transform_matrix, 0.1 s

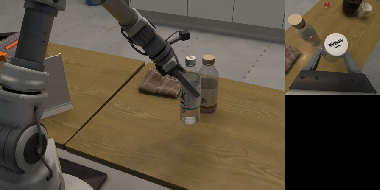R 521 230 175, 59 -13 -80, -21 -98 0, 60. Camera 110 -642 801, 23 80 -56, 95 -31 -6
matrix: 0.782 -0.214 0.585 0.521 -0.169 -0.977 -0.132 0.230 0.600 0.004 -0.800 0.175; gripper: 0.060

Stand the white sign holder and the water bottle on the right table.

matrix: 0.801 -0.077 0.594 0.492 -0.061 -0.997 -0.048 0.283 0.596 0.002 -0.803 0.177; gripper: 0.050
